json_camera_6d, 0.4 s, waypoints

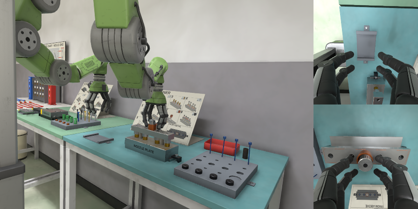R -10 88 927, -5 99 11, -80 -11 59, 50, tips 18 -36 151, 18 30 150, -18 27 150, -18 -28 151. L -301 29 1054, -6 99 12, 63 -5 78, 54, tips 18 35 147, 18 -35 147, -18 -35 147, -18 35 146. Base. Camera 299, 6 -99 -12
{"right": {"position": [-0.010, 0.088, 0.927], "rotation": [-0.599, 0.057, -0.799, -0.799, -0.107, 0.591], "gripper": 0.050, "thumb": [0.018, -0.036, 0.151], "index": [0.018, 0.030, 0.150], "middle": [-0.018, 0.027, 0.150], "ring": [-0.018, -0.028, 0.151]}, "left": {"position": [-0.301, 0.029, 1.054], "rotation": [-0.778, -0.121, 0.617, 0.626, -0.054, 0.778], "gripper": 0.054, "thumb": [0.018, 0.035, 0.147], "index": [0.018, -0.035, 0.147], "middle": [-0.018, -0.035, 0.147], "ring": [-0.018, 0.035, 0.146]}, "base": [0.000, 0.000, 0.000]}

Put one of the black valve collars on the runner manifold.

{"right": {"position": [-0.010, 0.088, 0.928], "rotation": [-0.599, 0.057, -0.799, -0.799, -0.107, 0.591], "gripper": 0.126, "thumb": [0.018, -0.074, 0.147], "index": [0.018, 0.073, 0.147], "middle": [-0.018, 0.074, 0.146], "ring": [-0.018, -0.074, 0.147]}, "left": {"position": [-0.301, 0.029, 1.054], "rotation": [-0.778, -0.121, 0.617, 0.626, -0.054, 0.778], "gripper": 0.055, "thumb": [0.018, 0.034, 0.147], "index": [0.018, -0.035, 0.147], "middle": [-0.018, -0.035, 0.147], "ring": [-0.018, 0.034, 0.146]}, "base": [0.000, 0.000, 0.000]}
